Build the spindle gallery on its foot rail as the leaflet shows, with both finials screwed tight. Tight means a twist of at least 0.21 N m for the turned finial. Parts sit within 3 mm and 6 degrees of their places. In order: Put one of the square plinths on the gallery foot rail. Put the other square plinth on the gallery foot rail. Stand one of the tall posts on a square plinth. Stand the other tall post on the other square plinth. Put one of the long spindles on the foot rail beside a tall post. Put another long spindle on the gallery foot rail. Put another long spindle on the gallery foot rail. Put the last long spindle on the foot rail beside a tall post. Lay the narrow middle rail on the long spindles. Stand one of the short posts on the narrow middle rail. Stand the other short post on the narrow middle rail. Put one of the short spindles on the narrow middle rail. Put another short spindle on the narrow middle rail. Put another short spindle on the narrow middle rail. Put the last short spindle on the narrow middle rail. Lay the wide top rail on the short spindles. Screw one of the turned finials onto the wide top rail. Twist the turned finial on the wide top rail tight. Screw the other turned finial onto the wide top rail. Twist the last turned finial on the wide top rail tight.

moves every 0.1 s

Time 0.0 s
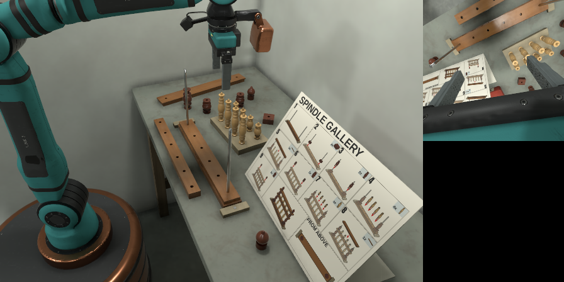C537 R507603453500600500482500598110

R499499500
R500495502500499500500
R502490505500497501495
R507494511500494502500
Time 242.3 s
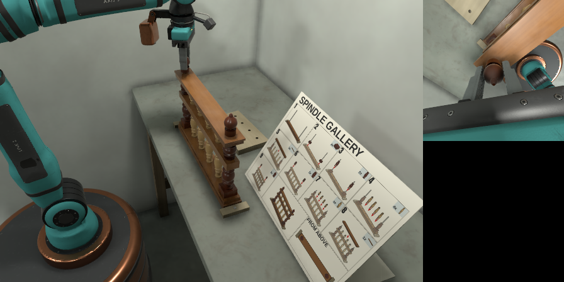C537 R481615496500600500485500401031

hold
R499499499
hold
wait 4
R499499498499523500500
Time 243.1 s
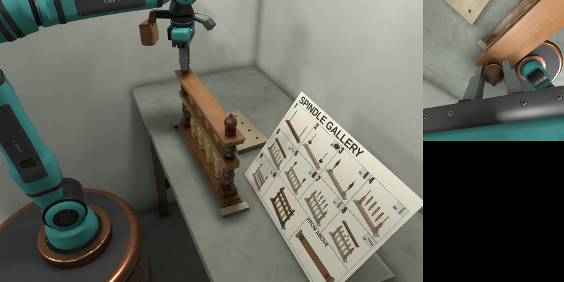C537 R481615496500600500484500401031

R499499498499546500500
R499499497500565500500
R499499497500572500500
R498499497500573500500
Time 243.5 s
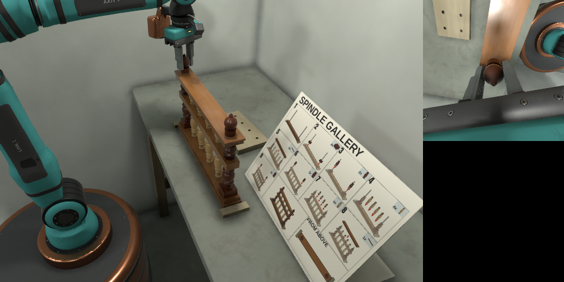C537 R480615496500600500425500433031

R498499498500573500500
R498499498500572500500
R498499498500572500500
R498499498500572500500
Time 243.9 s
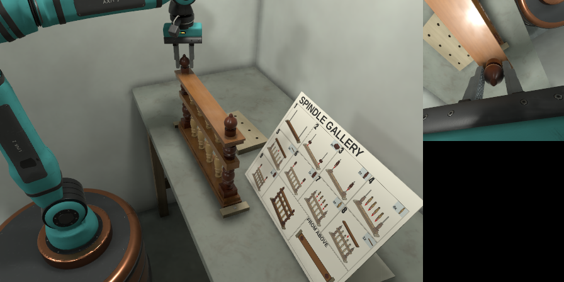C537 R480615496500600500400500508031

R498499498500572500500
R498499499500572500500
R499499499500571500500
R499499499500571500500
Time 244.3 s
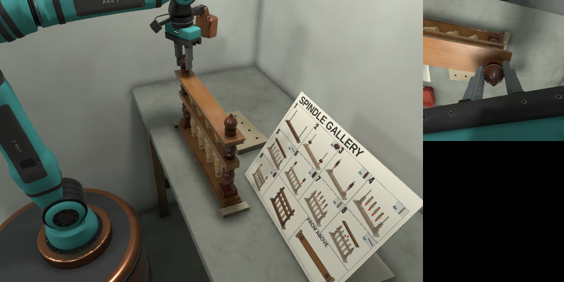C537 R480615496500600500436500577031

R499499499500572500500
R499499499500572500500
R499499499500572500500
R499499499500572500500
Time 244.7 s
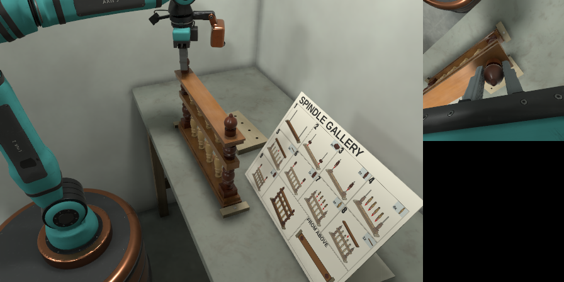C537 R480615496500600500511500599031

R500499499500572500500
R500499499500572500500
R500499499500571500500
R500499498499571500500
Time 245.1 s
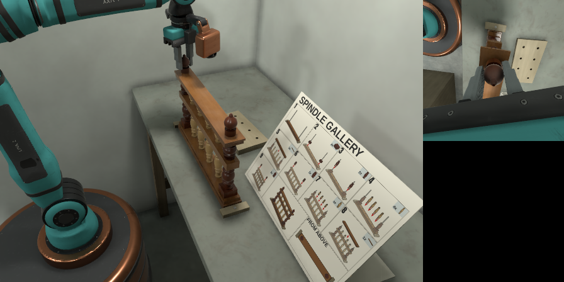C537 R480615497500600500579500562031

R500499498499571500500
R500499498499572500500
R500499498500573500500
R500499498500574500500
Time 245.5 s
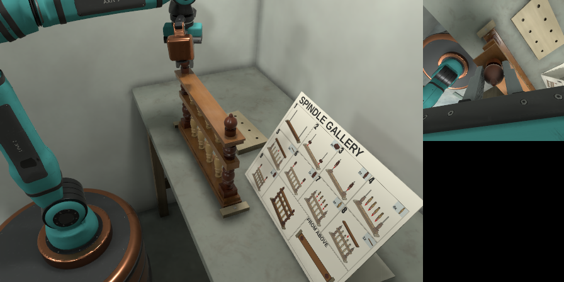C537 R480616497500600500599500486031

R500499498500575500500
R500499498500570500500
R500499498500550500500
R499499498
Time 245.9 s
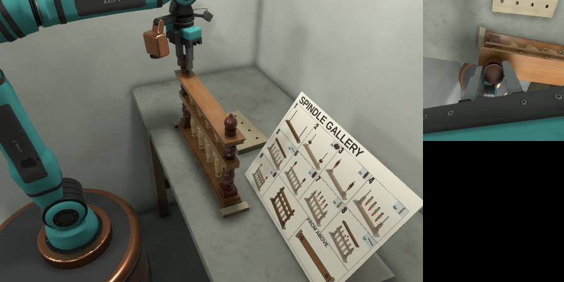C537 R480616497500600500570500428031

R499499498500511500500
hold
hold
hold
R499499499
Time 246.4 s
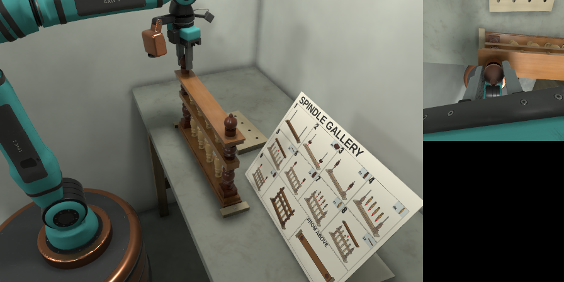C537 R480616497500600500563500422031

hold
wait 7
R499499499500500500514
R499499499500500500511
hold
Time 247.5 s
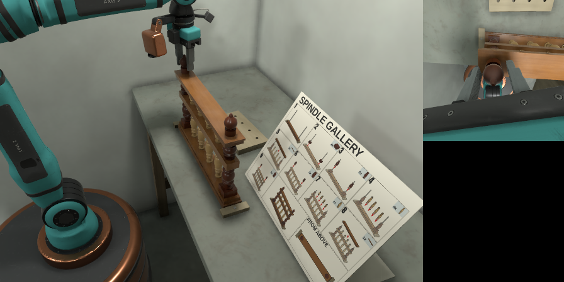C537 R480616496500600500563500422042

hold
R499499500500493500500
R499499499500473500500
R499499499500452500500
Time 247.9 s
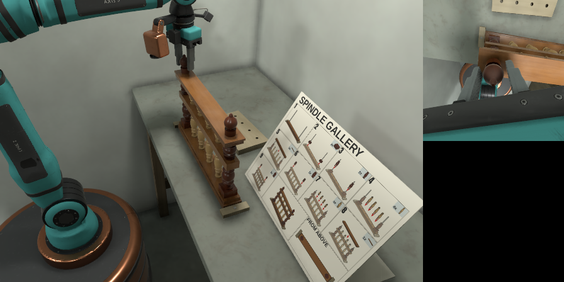C537 R480616496500600500574500433042

R499499499500437500500
R499499499500431500500
R499499499500429500500
R499499499500429500500
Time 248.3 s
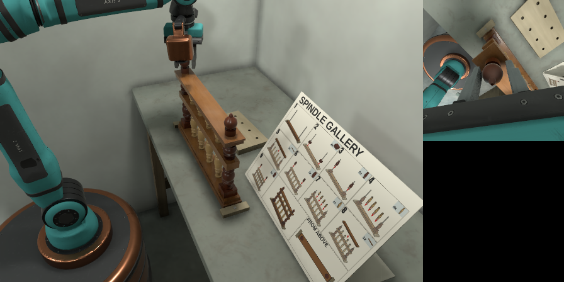C537 R481616496500600500600500492042

R498499499500428499500
R498499500500428499500
R498498500500428500500
R499499500500428500500
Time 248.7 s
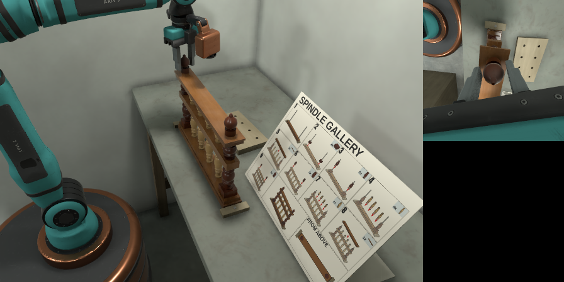C537 R480616496500600500574500567042

R499499499500428500500
R499499499501428500500
R499499499501429500500
R499499499501429500500
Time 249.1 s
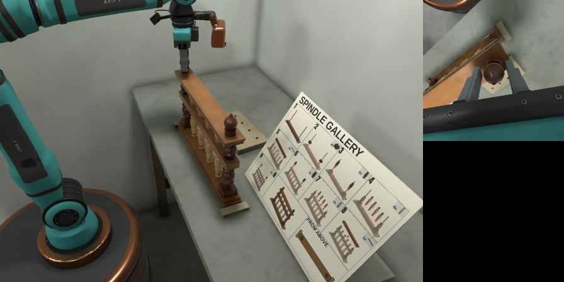C537 R480616496500600500493500600042

R499499499500429500500
R499499499500428500500
R499499500500428500500
R499499500501428500500
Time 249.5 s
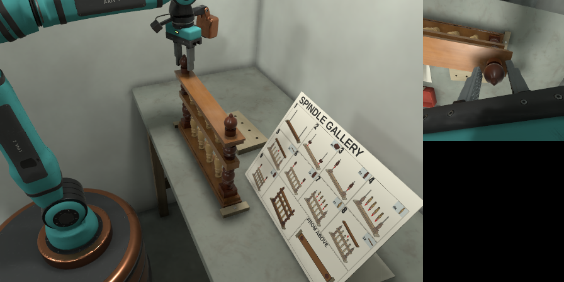C537 R480616496500600499423500563042

R499499500501428500500
R499499499500428500500
R499499499500428500500
R499499499500428500500
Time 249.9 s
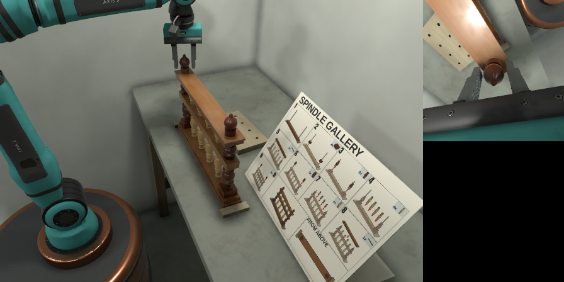C537 R480616496501600500401501487042

R499499499500428501500
R499499499500429501500
R499499500500429501500
R499499500500429500500
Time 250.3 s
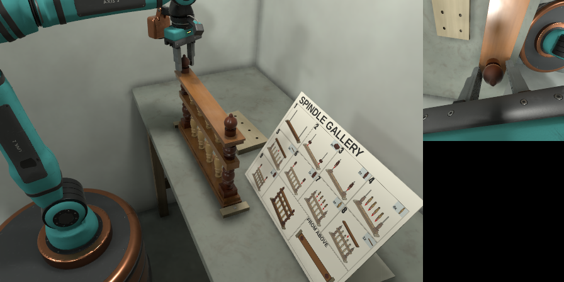C537 R480616496500600500440500420042

R499499500500428500500
R499499499500428500500
R499499499500442500500
R499499499500464500500
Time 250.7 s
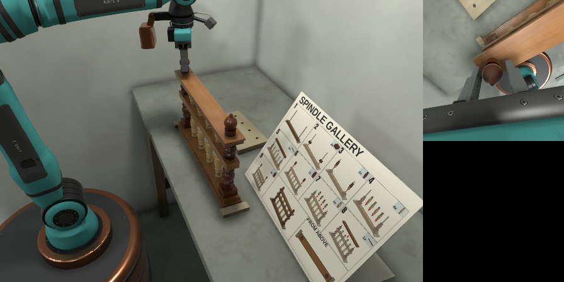C537 R480616496500600500510500401042

hold
hold
hold
hold
R499498500500500500460
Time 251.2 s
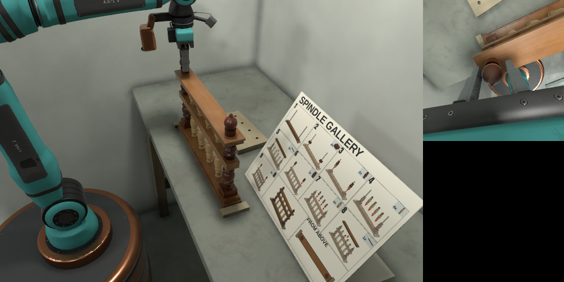C537 R480616496500600500518500402042

R499498500500500500460
R499499500500500500460
hold
R499499498500505500500
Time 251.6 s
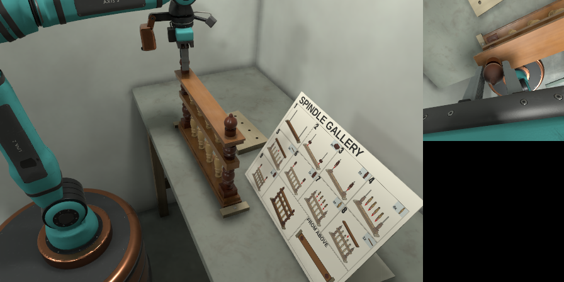C537 R480616496500600500519500402031

R499499498499525500500
R499499498499546500500
R499499498499562500500
R499499498500569500500
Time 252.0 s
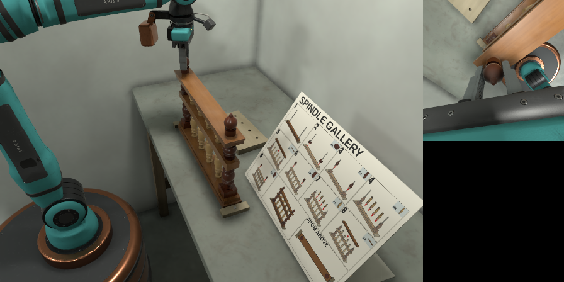C537 R480616496500600500479500402031

R499499498500572500500
R499499498500573500500
R499499498499573500500
R499499498499573500500
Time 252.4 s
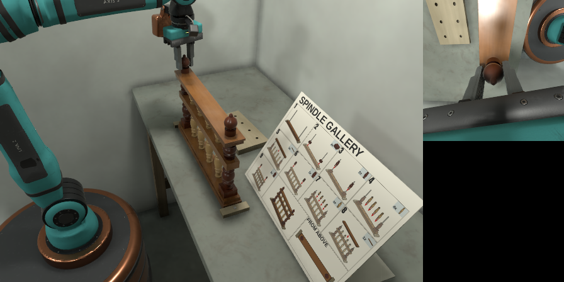C537 R480616496500600500415500447031

R499499498499572500500
R499499498500572500500
R499499498500572500500
R499499498500573500500
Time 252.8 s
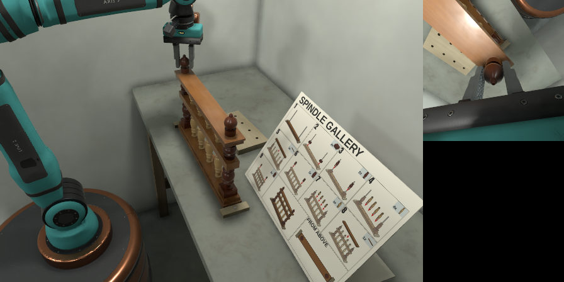C537 R480616496500600500403500525031

R499499498500573500500
R499499498500573500500
R499499498499573500500
R499499498499573500500
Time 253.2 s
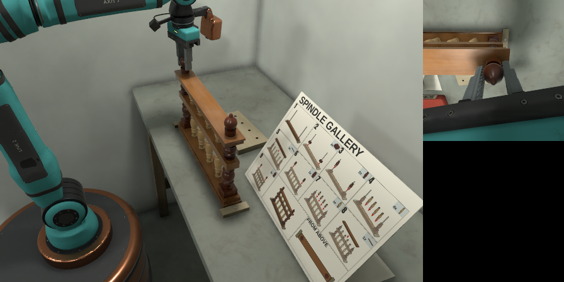C537 R480616496500600500451500587031

R499499498499573500500
R499499498499572500500
R499499498499572500500
R499499498499572500500
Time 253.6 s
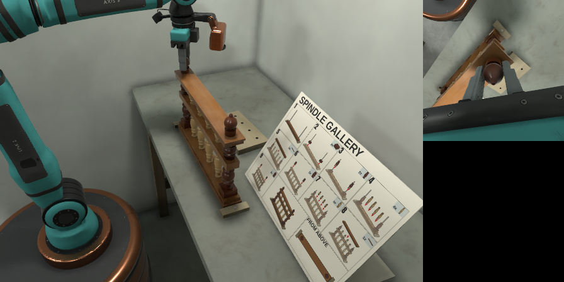C537 R480616496500600501530500595031

R499499498499573500500
R499499498499573500500
R499499498499573500500
R499499498499573500500
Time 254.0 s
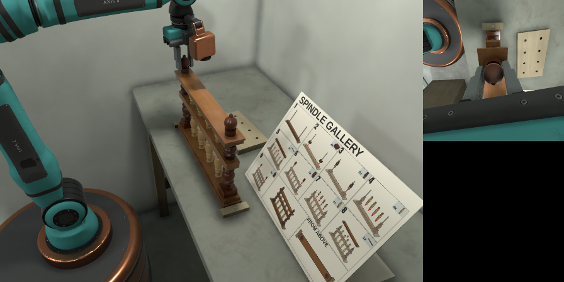C537 R480616496500600501590500544031

R499499498499573500500
R499499498499572500500
R499499498500562500500
R499499498500547500500
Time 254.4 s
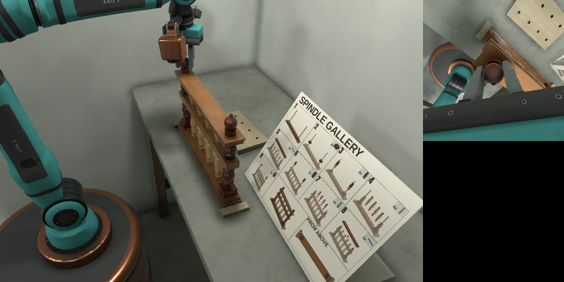C537 R480616496500600500595500467031

R499499498500535500500
R499499498500528500500
R499499498500526500500
R499499498500525500500
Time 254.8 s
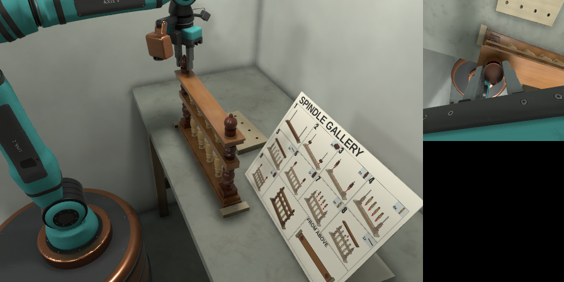C537 R480616496500600500577500436031

R499499498500523500500
R499499498500516500500
hold
hold
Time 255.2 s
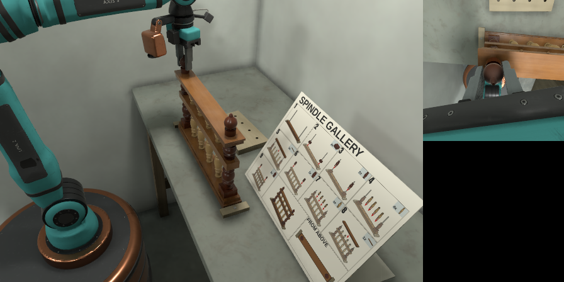C537 R480616496500600500563500422031

hold
hold
R499499499
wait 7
R499499499500500500514
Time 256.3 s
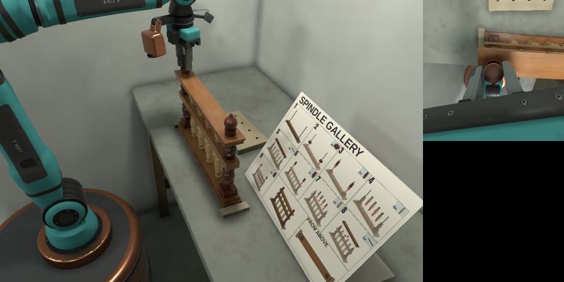C537 R480616496500600500562500422031

R499499499500500500511
hold
hold
R499499500500499500500
R499499500500482500500
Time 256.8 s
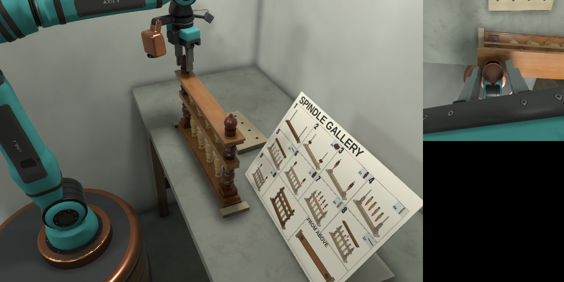C537 R480616496500600500562500422042

R499499499500460500500
R499499499500441500500
R499499499500432500500
R499499499500429500500
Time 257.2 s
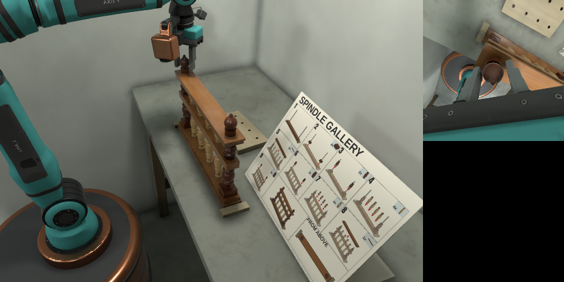C537 R480616496500600500594500465042

R499499499500429500500
R499499499500428500500
R499499500500428500500
R499499500500428500500
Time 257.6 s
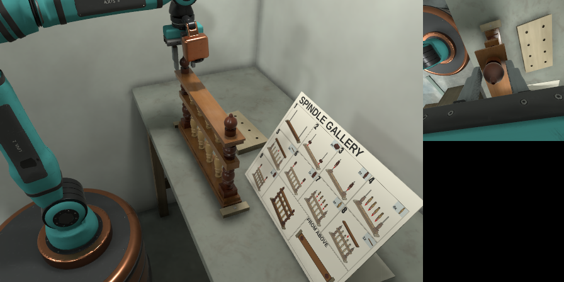C537 R480616496500600500590500543042

R499499500500428500500
R499499499501428500500
R499499499501428500500
R499499499501429500500
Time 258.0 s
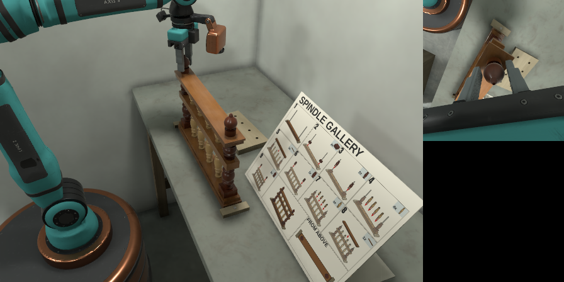C537 R480616496500600500531500595042

R499499500500429500500
R499499500500428500500
R499499500501428500500
R499499499501428500500
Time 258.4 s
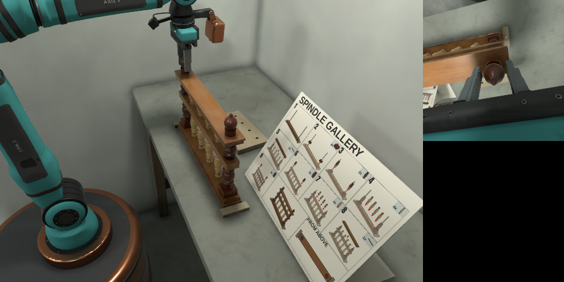C537 R480616496500600499452500588042

R499499499501428500500
R499499499500428500500
R499499499500428500500
R499498500500428500500
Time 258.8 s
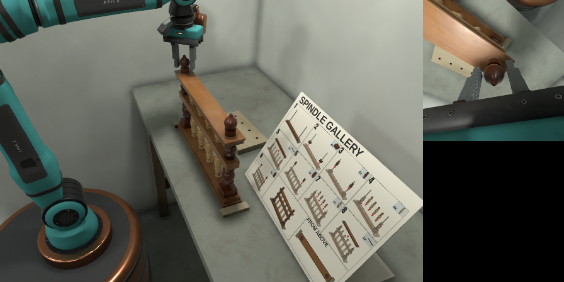C537 R480616496500600500403500526042

R499498500500428500500
R499499500500428501500
R499499499500429501500
R499499499500429501500
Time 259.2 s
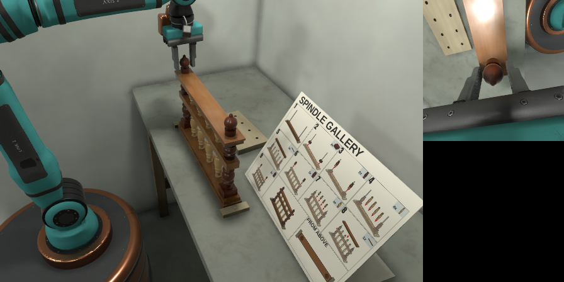C537 R480616496500600500415500448042

R499499499500428500500
R499499500500428500500
R499499500500428500500
R499499500500435500500
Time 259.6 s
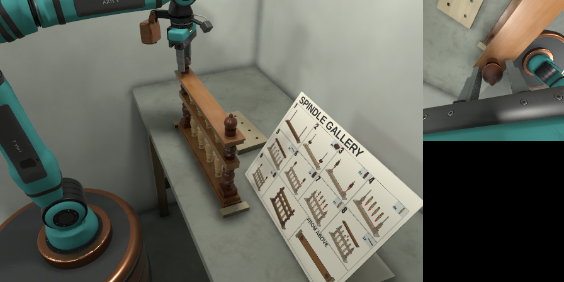C537 R480616496500600500479500402042

R499499500500455500500
hold
hold
hold
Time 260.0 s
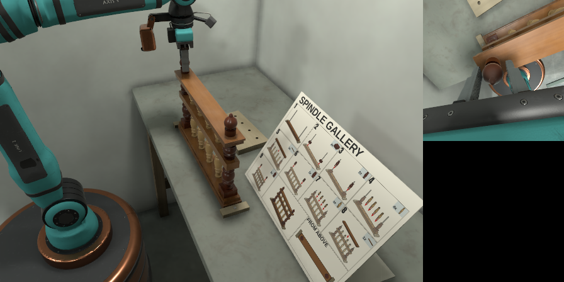C537 R480616496500600500518500402042

hold
R499499499500500500460
R499499499500500500460
R499499499500500500467
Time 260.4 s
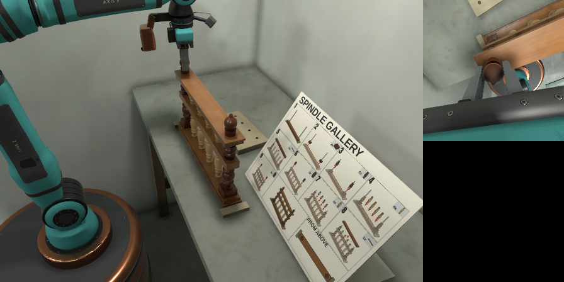C537 R480616496500600500518500402032

hold
R500499498500501500500
R500499498500516500500
R500499498500538500500
R500499498500557500500
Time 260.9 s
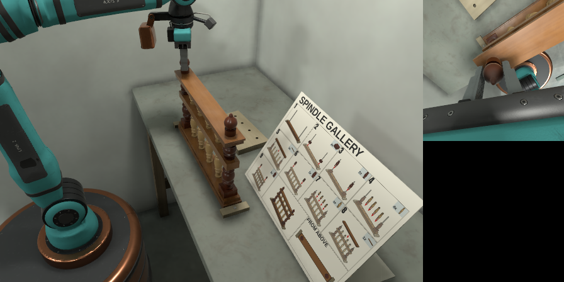C537 R480616496500600500496500400031

R500499498500567500500
R499499498500571500500
R499499498500572500500
R499499498500573500500
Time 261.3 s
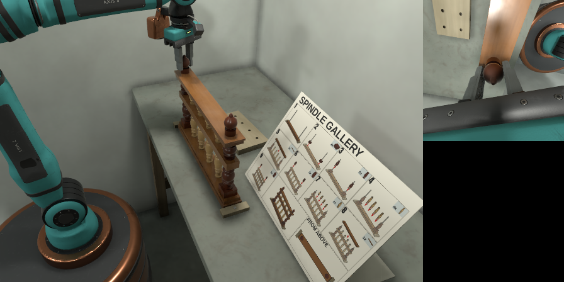C537 R480616497500600500426500432031

R499499498500573500500
R499499498500573500500
R499499498500572500500
R499499498500572500500
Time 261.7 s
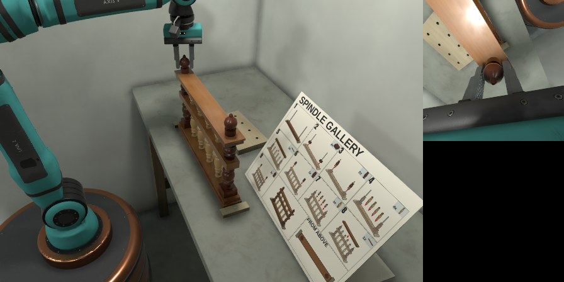C537 R480616497500600500400500507031

R499499498500573500500
R499499498500573500500
R499499498500573500500
R499499498500573500500
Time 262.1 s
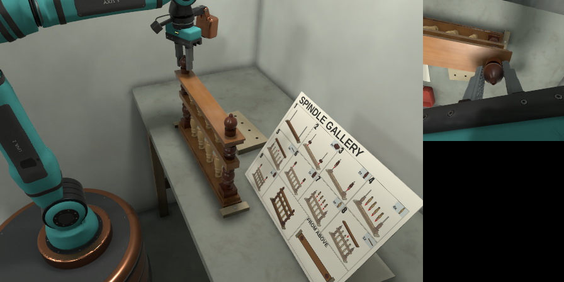C537 R480616496500600500436500577031

R499499498500573500500
R499499498500572500500
R499499498500572500500
R499499498500572500500
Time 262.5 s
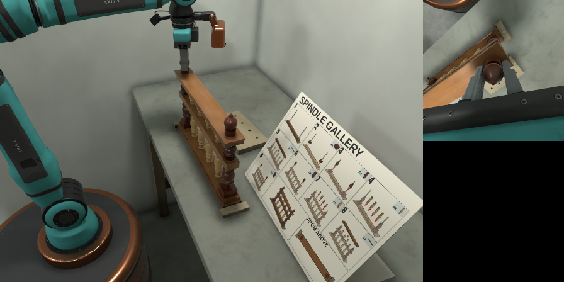C537 R480616496500600500512500599031

R499499498500573500500
R499499498500573500500
R499499498500573500500
R499499498500573500500
